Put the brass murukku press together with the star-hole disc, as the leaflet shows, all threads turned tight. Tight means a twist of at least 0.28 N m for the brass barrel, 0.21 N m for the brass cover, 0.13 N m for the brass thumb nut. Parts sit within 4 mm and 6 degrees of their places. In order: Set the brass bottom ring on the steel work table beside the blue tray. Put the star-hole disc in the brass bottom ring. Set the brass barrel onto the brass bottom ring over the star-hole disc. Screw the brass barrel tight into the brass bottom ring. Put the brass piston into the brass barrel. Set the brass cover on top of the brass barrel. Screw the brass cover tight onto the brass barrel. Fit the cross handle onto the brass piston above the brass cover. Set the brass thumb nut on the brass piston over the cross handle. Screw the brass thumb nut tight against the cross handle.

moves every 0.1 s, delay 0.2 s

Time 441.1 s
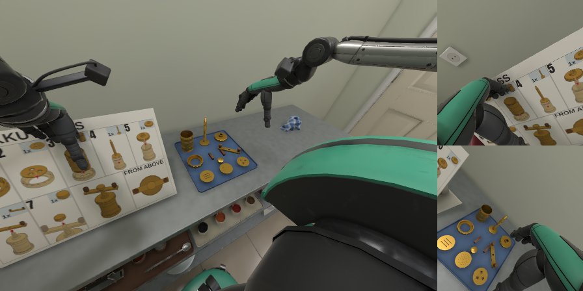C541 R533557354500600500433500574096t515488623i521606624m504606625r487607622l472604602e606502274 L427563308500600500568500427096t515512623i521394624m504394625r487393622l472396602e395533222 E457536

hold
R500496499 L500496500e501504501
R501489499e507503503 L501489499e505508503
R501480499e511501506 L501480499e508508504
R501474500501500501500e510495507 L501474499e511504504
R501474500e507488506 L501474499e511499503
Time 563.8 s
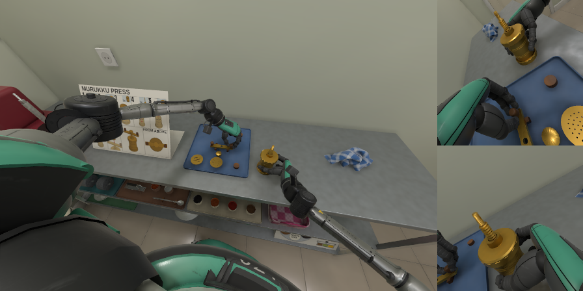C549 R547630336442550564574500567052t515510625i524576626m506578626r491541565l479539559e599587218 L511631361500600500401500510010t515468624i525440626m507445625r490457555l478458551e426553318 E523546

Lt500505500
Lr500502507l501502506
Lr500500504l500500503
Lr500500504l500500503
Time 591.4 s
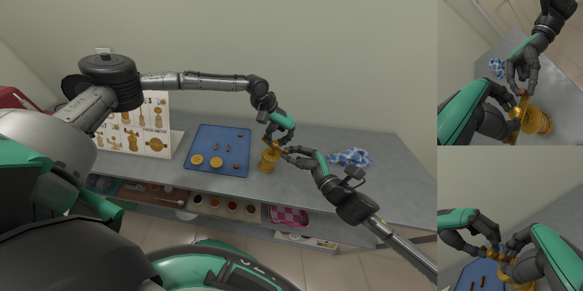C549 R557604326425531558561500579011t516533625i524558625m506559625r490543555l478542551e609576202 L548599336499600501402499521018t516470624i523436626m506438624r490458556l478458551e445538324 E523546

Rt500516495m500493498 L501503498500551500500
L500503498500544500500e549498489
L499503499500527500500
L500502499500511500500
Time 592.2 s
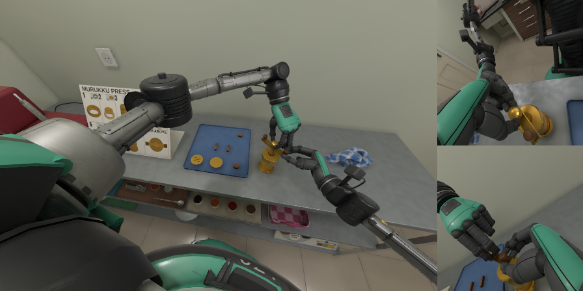C549 R557604326425531558561500579011t515533624i524558625m506559625r490543555l478542551e609576202 L548599336501600500462500593018t514470624i524436626m506437625r490457556l478458551e471544320 E523546

L500499500t500501500i500499500m500499500
L499497500500498500500t500501500i500498500m500498500
L499494500500487500500t500501500i500498500m500498500
L500492500500472500500t500502500i500498500m500498500
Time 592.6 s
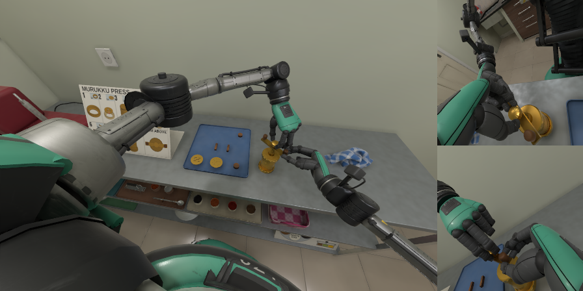C549 R557604326425531558561500579011t515533624i524558625m506559626r490543555l478542551e609576202 L548599336500600500462500593021t514472625i524435626m506436625r490457556l478458551e471544320 E523546

L499494500499458500500t501504500i500497500m500497500r500502502l500501502e453497510
L499495501499449500500m500497500r500501504l500501503e447494507
L499497500499448500500r500501503l501503504e452489504
L500498500500451500500r500501506l501501505
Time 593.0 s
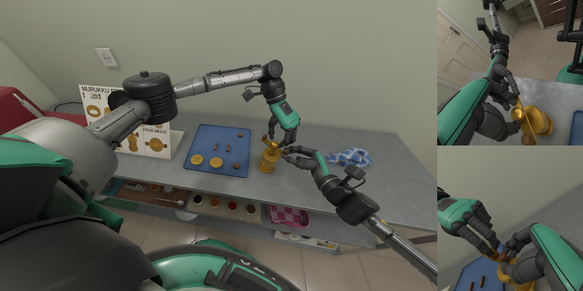C549 R557604326425531558561500579011t515533624i524558625m506559626r490543555l478542551e609576202 L548597336500600501432499573026t514474625i524432626m506433625r490458557l478459551e459543323 E523546

L500499500500454499500
L500499499500457499500r500501504l500500503
L500500499499459499500r500500502
L500500499499458500500m501499500r500500502l500500502
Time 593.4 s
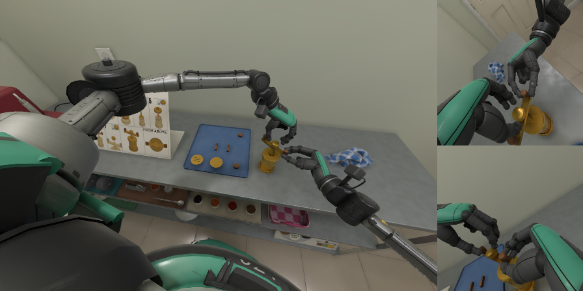C549 R557604326425531558561500579011t515533624i524558625m506559626r490543555l478542551e609576202 L548596337499600501401499511030t515476625i524431626m506431625r490460563l479461557e443537324 E523546

L500500500500457500500
L501500500500454500500
L501500500500449500500
L500500500500445501500
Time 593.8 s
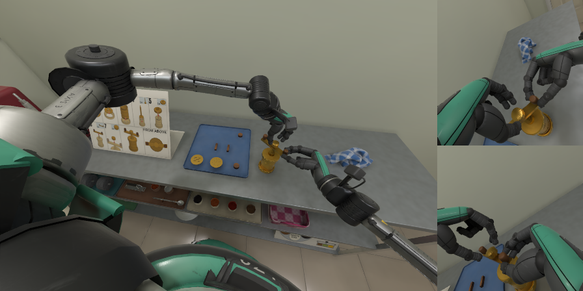C549 R557604326425531558561500579011t515533624i524558625m506559626r490543555l478542551e609576202 L548596336500600500412500453031t515476625i524431626m506431625r490460566l478461559e442532324 E523546

L500500500500443501500
L500501499500443501500e550506494
L500503499499443501500
L500504499499444501500
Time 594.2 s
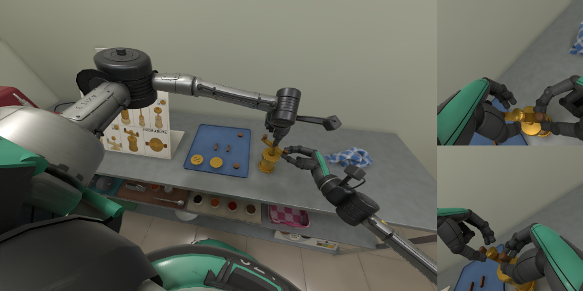C549 R557604326425531558561500579011t515533624i524558625m506559626r490543555l478542551e609576202 L548596336501600500469500405031t515476625i524431626m507430625r490460566l478461560e455534324 E523546

L499507498499450501500e542514486
L499506498499461502500e534506487
L499503498500479502500e519500492
L500501499500493501500
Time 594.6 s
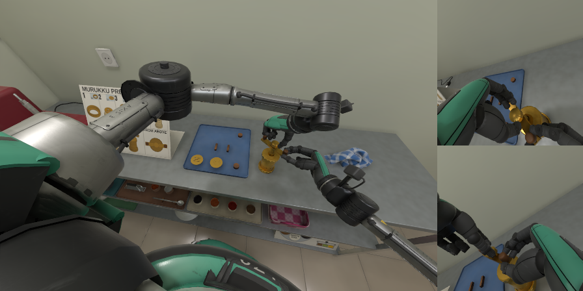C549 R557604326425531558561500579011t515533624i524558625m506559626r490543555l478542551e609576202 L548598337501600500544499410031t515476625i524431626m507430625r490460566l478461560e474539319 E523546

L499500500
Rt501515495i498494498m500492496
Lt500495499i500506499m500504500
Lt500493499i500507499m500505500
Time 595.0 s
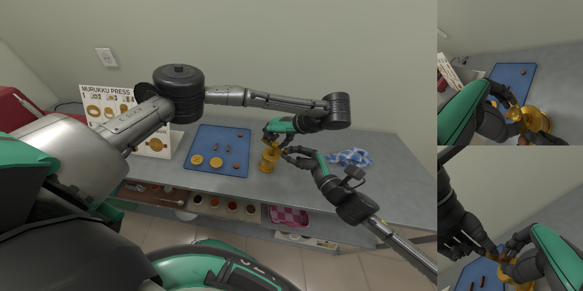C549 R557604326425531558561500579011t515533624i524558625m506559626r490543555l478542551e609576202 L548599336500600500560500420031t515476625i524431626m507430625r490460566l478461560e479539317 E523546

Lt500494500i500507500
Lt500501500i500502500m500505500
L500500500i499500500m500505500
Lm500505500
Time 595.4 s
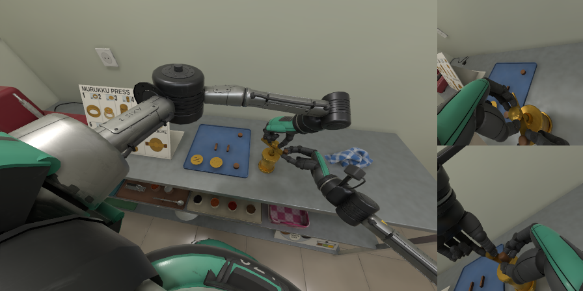C549 R557604326425531558561500579011t516533624i523559625m507559625r490543555l478542551e609576202 L548599336500600500560500420022t515472624i524436626m507435625r490460566l478461560e479539317 E523546

Lt501492499i499505499m499501499
Lt501485497i499508498m499504498r500500497l501500497
Lt501487497
Lt501486497i499508498m500505498r500500497
L500501500500504500500t502484495i499509497m500506497r500500497l501499498
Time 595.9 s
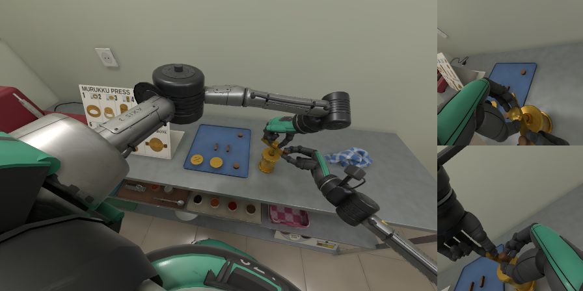C549 R557604326425531558561500579011t516533624i523559625m507559625r490543555l478542551e609576202 L548599336500600500560500420020t515472624i524437626m506437625r490460565l478461559e479539317 E523546

L500502500500516500500i499510497m500507497l501499498
L500502501500530499500t502483495r500500497l500500498
L499502501500544499500t502481494i498511497m500508497r500500497l500500498e465489513
L499502501500553500500t502479493i498512496m500509496l500500498
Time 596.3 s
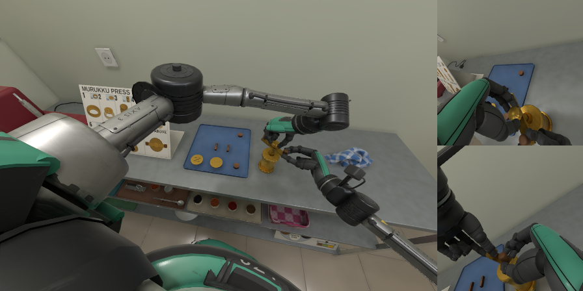C549 R557604326425531558561500579011t516533624i523559625m507559625r490543555l478542551e609576202 L548599336500600500552500415019t515471624i524437626m506438625r490460561l479460556e477538318 E523546

L499501501501557500500t502478493r500499497l500499498e452488511
L500502500500557500500i498512496l500499498
L500502500500557499500l500499498e454495504
L500501501500556499500r500499499
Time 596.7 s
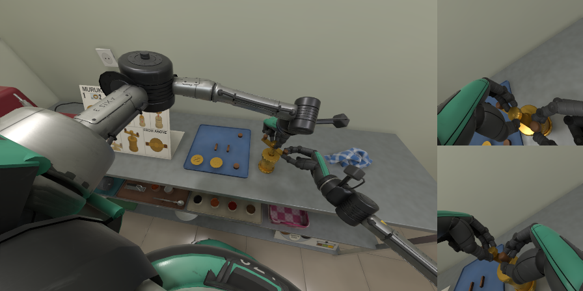C549 R557604327425531559561500579011t516533624i523559625m507559625r490543555l478542551e609576203 L548599337500600500485500401018t515471624i525438625m507438624r490460558l479460553e461534323 E523546

L499501500500551499500e471492500
L499502500500545499500
L500501501500542499500t503478493i497512496r499499499
L500501501500540499500e495504499
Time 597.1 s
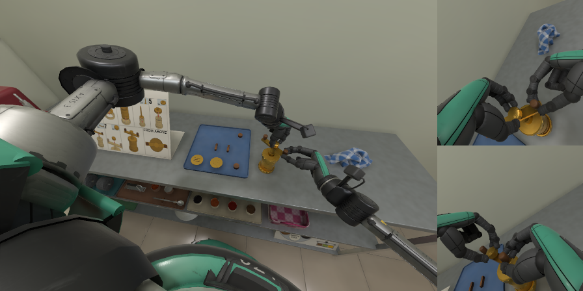C549 R557604326425531558561500579011t516533624i523559625m507559625r490543555l478542551e609576202 L548599336499600500420499441018t514471624i525438625m507438624r490459557l478459551e445531324 E523546

L500501502500538499500
L500501501500540500500e507525500
L500502500500544500500e514537499
L499502500499548499500
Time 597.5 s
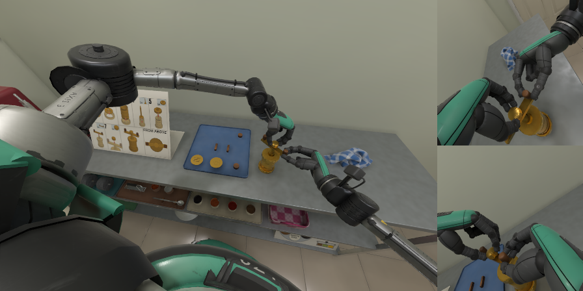C549 R557604327425531558561500579011t516533624i523559625m507559625r490543555l478542551e609576202 L548600336499600500400499494019t515471624i524437625m507438624r490458556l478459551e443533324 E523546

L499502501499552499500
L500502500500554499500
L500502499500549500500
L500502499500540500500e547497490
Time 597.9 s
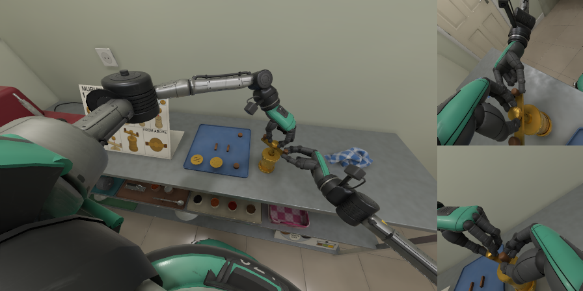C549 R557604326425531558561500579011t516533624i523559625m507559625r490543555l478542551e609576202 L548600336500600500418500558018t515471624i524437626m507438624r490458556l478459551e453544323 E523546

L499502499500523500500
L499502500
L499502500500502501500
hold
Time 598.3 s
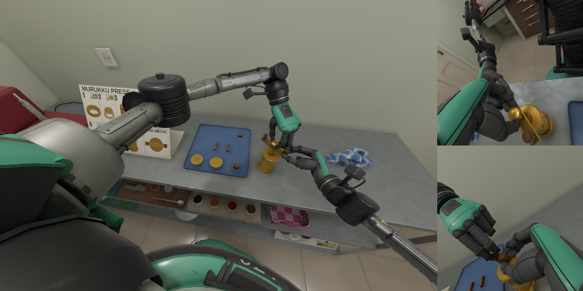C549 R557604326425531558561500579011t516533624i523559625m507559625r490543555l478542551e609576202 L548599336501600500461500592019t515471624i524437626m507438624r490458556l478459551e470544320 E523546

hold
L499501500t502484495i499509497m499506498r500499500
L499499500t500495499i500503499m500502499r500499500
L499498501t500501500i500499500m500499500r500501500
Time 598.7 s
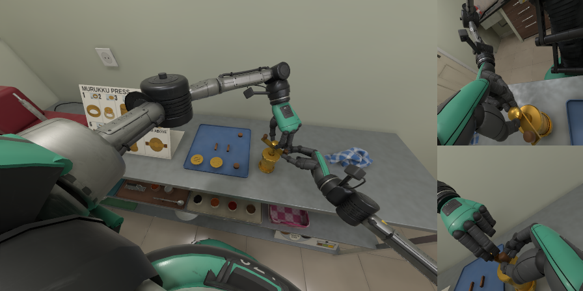C549 R557604326425531558561500579011t516533624i523559625m507559625r490543555l478542551e609576202 L548599336500600501463500593019t515471624i524437626m507438624r490458556l478459551e471544320 E523546

L500497501499497500500t500501500i499499500r500501500
L500494500499486500500t500502500i499498500m500499500
L499492500500472500500t500502500i500498500m500498500
L498493501500458500500t500504500i500497500m500496500e451496510
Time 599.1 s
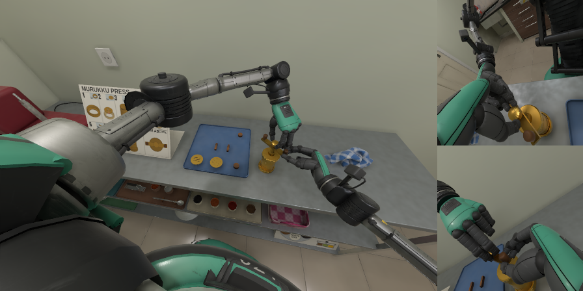C549 R557604326425531558561500579011t516533624i523559625m507559625r490543555l478542551e609576202 L548599336500600500462500592022t515473624i524435626m507436625r490458556l478459551e471544320 E523546

L499495501500449500500t500502500i500496500m500496500r500500503l500500503e448491508
L499497500500448500500m500497500r500501504l500501503
L500499499500451499500i500499500r500501507l501502506
Rt500516495i500495499m499492497 L500499500500454499500
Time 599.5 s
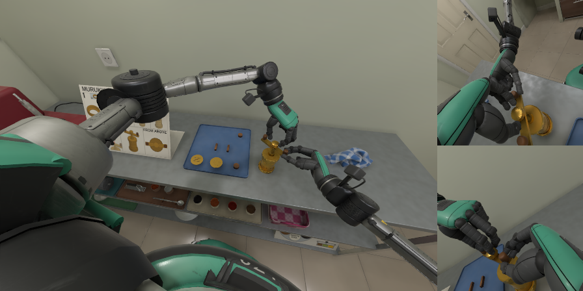C549 R557604326425531558561500579011t516533624i523559625m507559625r490543555l478542551e609576202 L548597337499600501419499559029t515476624i523432626m507433625r490458557l478459552e453542323 E523546

L500499500499457499500m500499500r500500504l500500503
L500500499499459499500r500500502l500500502
L500500499499458500500r500500502
L500500499500457501500
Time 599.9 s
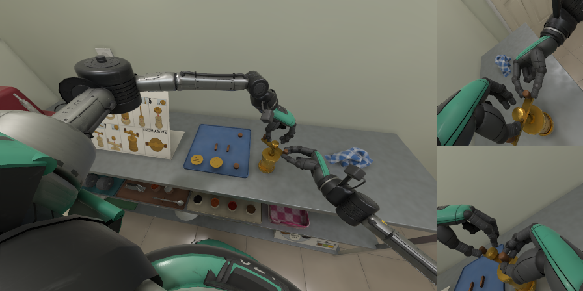C549 R557604326425531558561500579011t516533624i524559626m506559625r490543555l478542551e609576202 L548596337500600500400500496030t515476624i523431626m507431625r490459564l478461557e441536324 E523546

L501500500500455500500l501500501
L501500500500450500500
L500500500500445500500
L500500500500443501500e544504498
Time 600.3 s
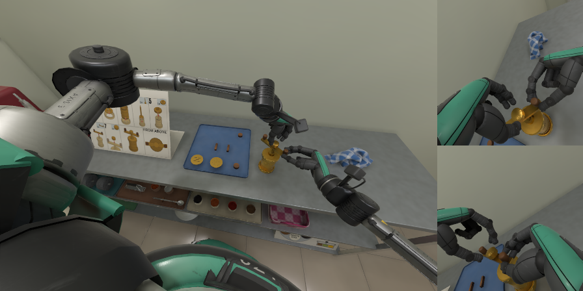C549 R557604326425531558561500579011t516533624i524559626m506560625r490543555l478542551e609576202 L548596336500600500421500439030t515476624i523431626m507431625r490459566l478461559e444532324 E523546

L500501500500442501500
L500503499499442501500
Rt500515495i499494498 L500504498499444501500e549512487
L499506498499451502500e544509485
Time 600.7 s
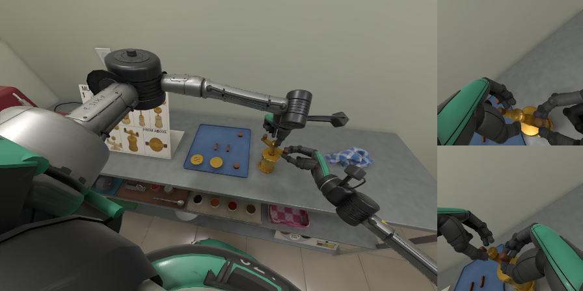C549 R557604326425531558561500579011t516533624i524559626m506560625r490543555l478542551e609576202 L548596337501600500488500401030t515476624i523431626m507431625r490459566l479461559e460535323 E523546

L499506498499461502500e534501487
L499504499500478501500e520497492
hold
hold
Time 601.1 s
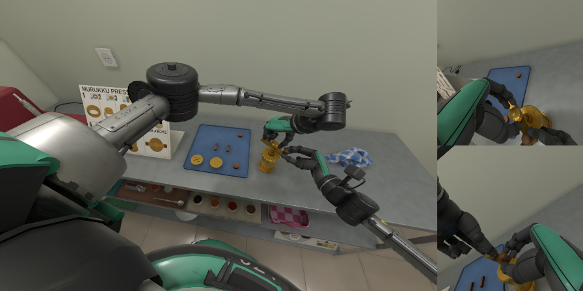C549 R557604326425531558561500579011t515533624i524559626m506560625r490543555l478542551e609576202 L548599336501600500555500416030t515476624i523431626m507431625r490459566l479461559e477538318 E523546

hold
L500500499t500496500i500505500m500503501
Lt500495500i500506500m500504501
Lt500495500i500506500m500505500
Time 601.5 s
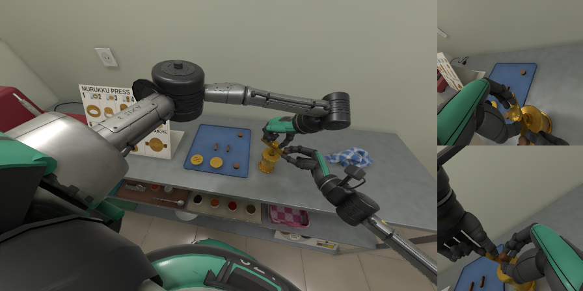C549 R557604326425531558561500579011t515533624i524559626m506560625r490543555l478542551e609576202 L548599336500600501560500420030t515476624i523431626m507431625r490459566l479461559e479537317 E523546

L500500500t500501500i500507500m500506500
Lt500501500i500501500m500506500
Lt501493499i500505499m499502499
Lt502483496i499507497m499504497r500500498l500500498
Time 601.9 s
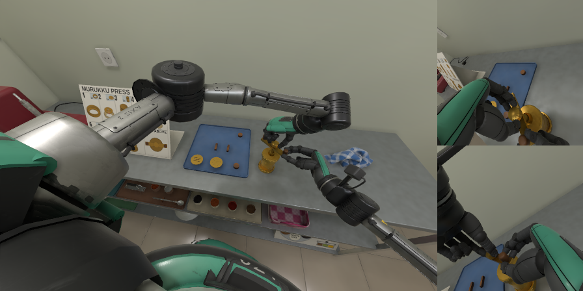C549 R557604326425531558561500579011t515533624i524559626m506560625r490543555l478542551e609576202 L548599336500600501560500420023t515473625i524436626m507435626r490459566l479461559e479537317 E523546

Lt502477493i498511496m499507496r500500497
Lt502479493m500508496l501500497
L500501500i498513496m500509497r500500497
L500502500500504500500t503484496i499511497m500507498r500500497l501499498
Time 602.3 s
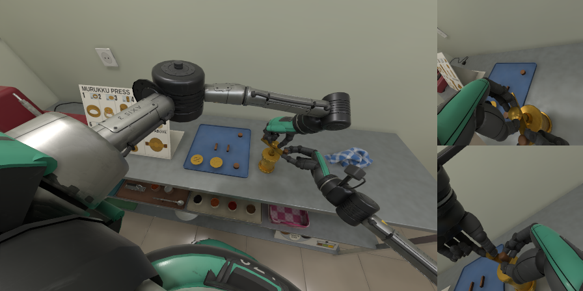C549 R557604326425531558561500579011t515533624i524559626m506560625r490543555l478542551e609576202 L548599336500600500560500420019t514471624i524436626m506437625r490459564l479461558e479537317 E523546

L500502500500516500500t503483495l500500498
L500502501500531500500t503481494i498513496m500508497r500500497l500500498
L500502502500544500500t503478493i497514495m500509496l500500498e465489513
L499502501500553500500t503477492i497514495r500499497l500499498
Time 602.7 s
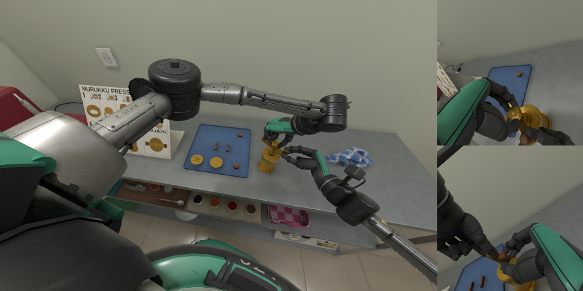C549 R557604326425531559561500579011t516533624i524559626m506560625r490543555l478542551e609576202 L548599336500600500548500412019t514471624i525437626m506437625r490460561l479460555e477537318 E523546

L499502501500557500500l500499498e451489511
L500502501500558500500r500499498l500499498
L500502501500557500500r500499498e454494504
L500502500500556499500
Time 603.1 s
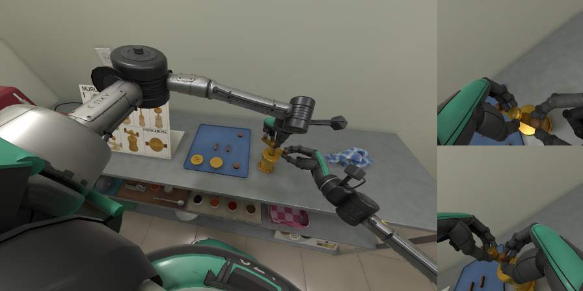C549 R557604327425531559562500579011t516533624i524559626m506560625r490543555l478542551e609576202 L548600336500600500475500403018t514471624i524437626m506438624r490459558l478459552e461533323 E523546

L500502500500551499500e471493500
Rt501515495i498493498 L500502500500546499500e483490499
L500501500500542499500
L500501501500539499500
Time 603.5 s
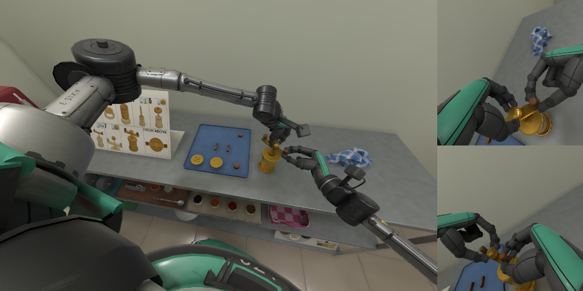C549 R557604326425531559561500579011t516533624i524559626m506560625r490543555l478542551e609576202 L548600336499600500415499447018t514471624i524437626m506438624r490458556l478459551e446530324 E523546

L500502501500538499500
L500501501500540499500e504529500
L500501500500544499500e513538499
L499502500500548500500
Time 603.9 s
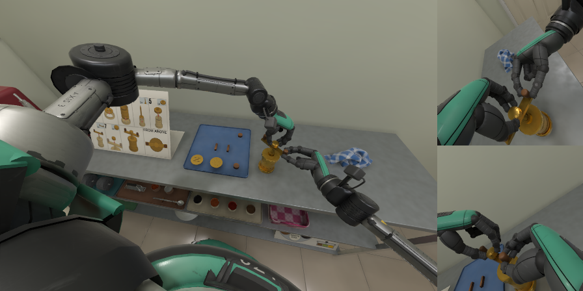C549 R557604327425531559561500579011t516533624i523559626m506559625r490543555l478542551e609576202 L548600336499600501400499501018t514471624i524437626m506438624r490458556l478459551e443532324 E523546

L499502500499552500500
L500502499499554500500
L500502499500550500500i497515495m500508498r499499500l500499500
L499502499500540500500e547497490
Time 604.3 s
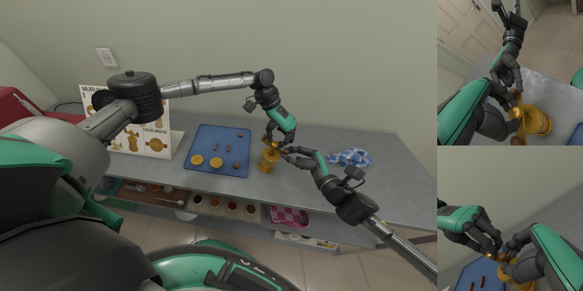C549 R557604326425531559561500579011t516533624i523559626m506559625r490543555l478542551e609576202 L548600337500600500424500565018t515470624i524437626m506438624r490458556l478459551e453544323 E523546

L499502499500523500500
hold
L499502500500502501500
L499502500
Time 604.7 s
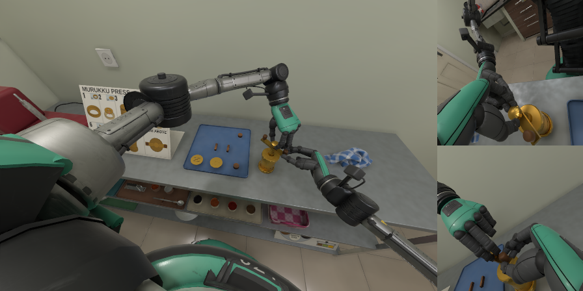C549 R557604326425531558561500579011t516533624i523559626m506559625r490543555l478542551e609576202 L548600336501600500462500592018t515470624i524437626m506438625r489457556l478458551e470544320 E523546

hold
Lt502484495i498511497m500505498
L499500500t501495499i500503499m500502499
L499499500t500501500i500499500m500499500
L499498500t500501500i500499500m500499500
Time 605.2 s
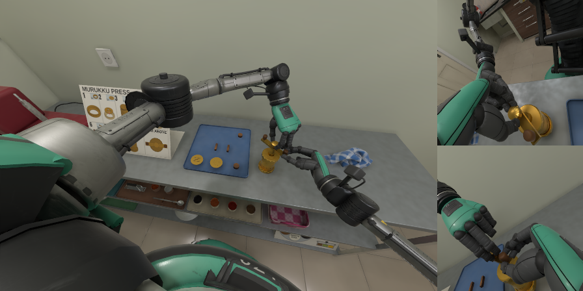C549 R557604326425531558561500579011t516533624i523559626m506559625r490543555l478542551e609576202 L548600336500600500463500593018t515470624i524437626m506438625r489457556l478458551e471544320 E523546

L499496500500497500500t500501500i500498500m500498500
L499494500500485500500t500502500i500498500m500497500
L499492501500471500500t500504500i500495500m500494500r500501502l500501501
L498493501499457500500t500503500i500496500m500495500l501502503e451496510
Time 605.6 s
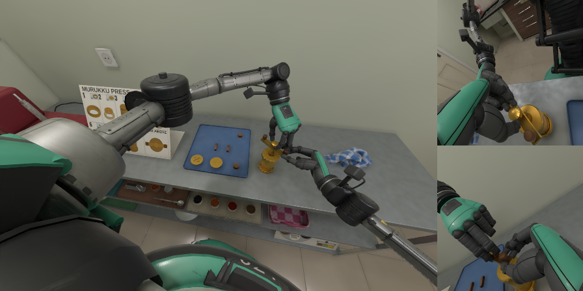C549 R557604326425531558561500579011t516533624i523559626m506559625r490543555l478542551e609576202 L548599336500600500461500592023t515473624i524434626m506436625r489457556l478458551e470543320 E523546

L499495501499449500500t500501500i500498499m500497500r500502506l501502506e446492507
L499497500500448500500r500501504l500501504e453488504
L500498500500451499500l500500502
L501499500500454499500r500500502l500500502
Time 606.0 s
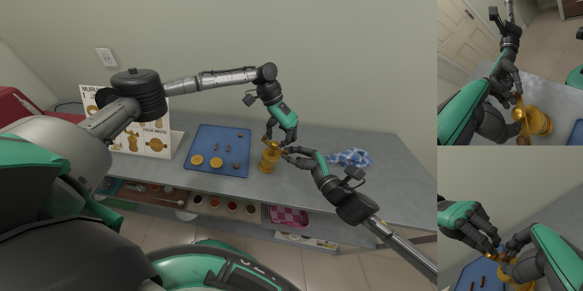C549 R557604326425531558561500579011t516533624i523559626m506559625r490543555l478542551e609576202 L548597337499600500418499558031t514476624i524430626m506431625r490459559l478460554e453542323 E523546

L500500499499457499500
L500500499499459500500r500500502
L500500499499458500500r500500502l501500501
L501500500500457500500r500500502l501500501
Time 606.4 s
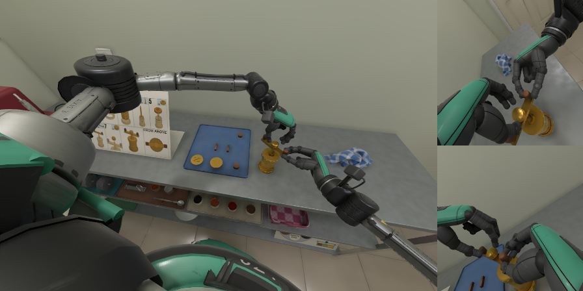C549 R557604326425531558561500579011t516533624i523559626m506559625r490543555l478542551e609576202 L548597336500600500400500494030t514476624i524431625m506431625r490459563l478460558e442535324 E523546

L500500500500454500500
L500500500500449500500r500500501l500501501
L501500500500445500500
L501500500500443501500e548503497
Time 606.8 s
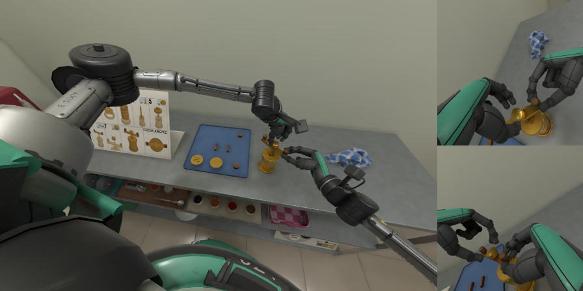C549 R557604326425531558561500579011t516533624i523559626m506559625r490543555l478542551e609576202 L548597336500600500422500438030t514476624i524431625m506431625r490459565l479460559e444532324 E523546

L500501500500442501500
L500502499500442501500l501500500
L499505498499445501500e549513487
L499506498499451502500e543512485
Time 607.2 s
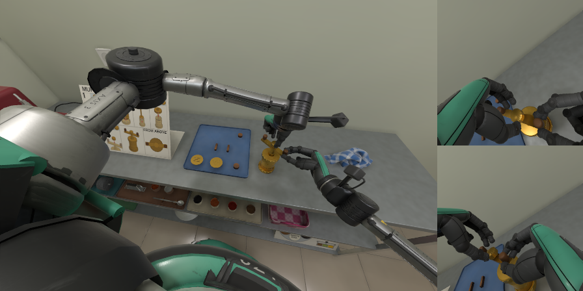C549 R557604326425531558561500579011t516533624i523559626m506559625r490543555l478542551e609576202 L548597337501600500490500400030t514476624i524431625m506431625r490459566l478461560e461534323 E523546

L499506499499463502500e531511487
L499504499499481501500
L499501499500494500500
hold
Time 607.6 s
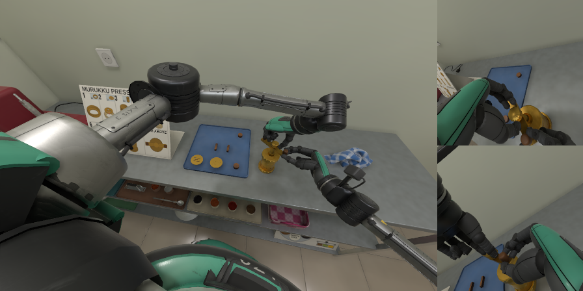C549 R557604326425531558561500579011t516533624i523559626m506559625r490543555l478542551e609576202 L548599336500600500556500417030t514476624i524431625m506431625r490459566l479461560e478539318 E523546

hold
L500500500t501496500i500503500m500504500
Lt501495500i500504500
Lm500505500
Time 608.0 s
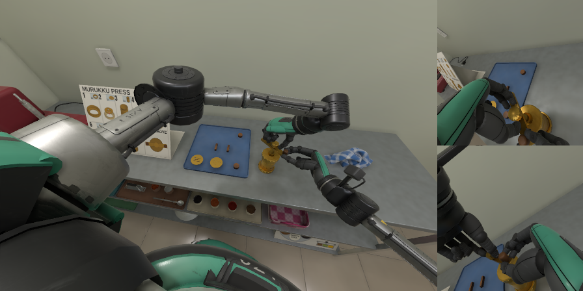C549 R557604326425531558561500579011t516533624i523559626m506559625r490543555l478542551e609576202 L548599336500600500560500420030t514476624i524431625m506431625r490459566l479461560e479539317 E523546

Lt500501500i500504500m500505500
Lt500501500i500504500m500505500
Li500504500m500499500
Lt500495499i499500500m500501499
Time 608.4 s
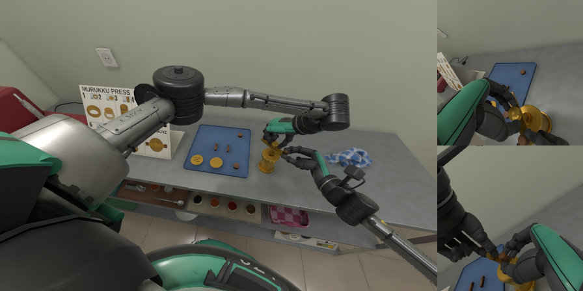C549 R557604326425531558561500579011t516533624i523559626m506559625r490543555l478542551e609576202 L548599336500600500560500420023t515473624i524435625m506436626r490459566l479461560e479539317 E523546

Lt501486497i499503499m500505498r500500498l500500498
Lt502482495i499506498m499508497r500500497
L500500500t501485496i499507498l501500497
Lt501485496i499508498m500509497r500500497l501499497
Lr500500497
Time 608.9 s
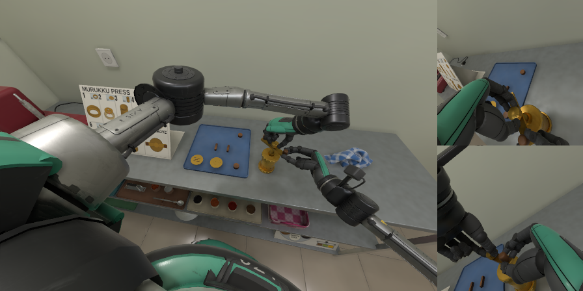C549 R557604326425531558561500579011t516533624i523559626m506559625r490543555l478542551e609576202 L548599336500600500560500420019t515471624i524436625m506437625r490460564l479461558e479539317 E523546

L500501500500505500500m500508497l500500498
L500502500500517500500r500499497l500500498
L500502501500532500500t501483495m499509497l500500498
L500502501500545500500t502481494i498509497m500509496r500499497l500499498e465488513
